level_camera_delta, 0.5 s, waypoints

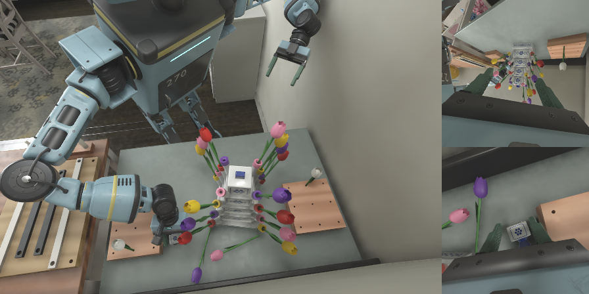R -186 801 113, 3 90 -43, -100 -1 -8, 57. L 205 546 640, -45 57 -68, 83 -1 -56, 90. Base. Camera 853, -3 85 53, 100 3 0

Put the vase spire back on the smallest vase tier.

R501499503500502500501 L500500500 B500500500
